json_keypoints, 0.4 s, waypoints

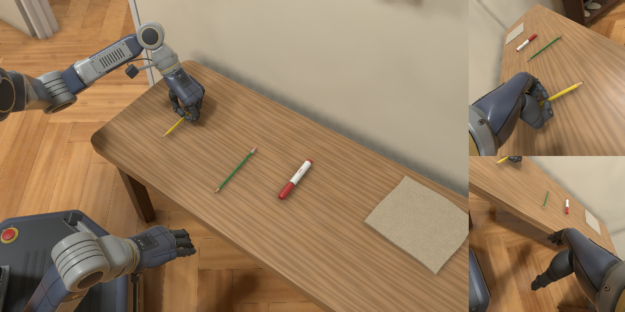R 367 -48 50, 0 1 -100, 82 57 0, 96, tips 15 -12 123, 21 106 124, 4 106 125, -13 107 122, -28 104 102. L 448 362 14, -6 -6 -100, -71 71 1, 0, tips 18 -37 105, 19 -54 107, 6 -44 68, -10 -40 60, -21 -40 54. Camera 487 -395 831, 7 60 -80, 99 -14 -2
{"right": {"points": [366.7, -49.0, 170.4, 319.4, -81.7, 50.1, 414.4, -15.1, 50.7], "thumb": [14.9, -12.0, 123.1], "index": [21.1, 105.6, 124.2], "middle": [4.0, 106.3, 125.3], "ring": [-12.5, 106.7, 121.6], "little": [-28.1, 104.4, 102.2]}, "left": {"points": [455.8, 368.8, 133.9, 440.9, 369.2, 14.4, 455.0, 355.0, 14.3], "thumb": [17.6, -36.8, 105.5], "index": [18.9, -53.7, 107.4], "middle": [6.4, -43.6, 67.7], "ring": [-9.7, -40.0, 59.9], "little": [-21.2, -39.5, 54.4]}}

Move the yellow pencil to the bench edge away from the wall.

{"right": {"points": [366.7, -49.3, 170.1, 319.4, -81.9, 49.9, 414.4, -15.3, 50.4]}, "left": {"points": [456.3, 369.3, 144.0, 441.4, 369.6, 24.5, 455.5, 355.5, 24.4], "thumb": [17.5, -41.0, 105.0], "index": [19.9, -49.7, 105.8], "middle": [6.5, -44.6, 64.8], "ring": [-9.7, -41.0, 57.9], "little": [-21.2, -40.5, 52.4]}}
